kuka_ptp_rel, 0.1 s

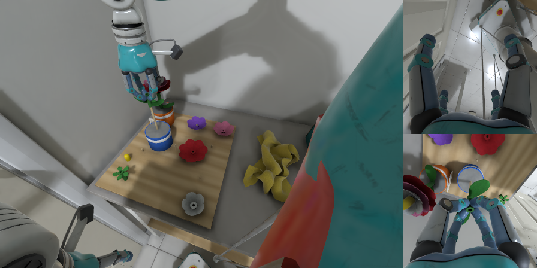R joints 56 46 -63 93 69 -85 -34, 474 -224 209, 3 0 -100, 0 100 0, 8, tips 0 -10 123, 11 0 122, 0 11 122, -11 0 122. L joints 20 11 -62 102 21 -110 164, 248 84 73, -3 18 -98, 8 -98 -18, 126, tips 0 73 123, 73 0 123, 0 -73 123, -73 0 123. Torso joints 612. Base. Head -48 46. Camera 130 -59 427, 47 -51 -72, -74 -67 0

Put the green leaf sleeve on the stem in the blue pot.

R: PTP_REL {A1 -0.98, A2 -0.94, A3 -0.71, A4 -1.61, A5 -1.15, A6 1.49, A7 -0.63}
R: GRIP(0.0)
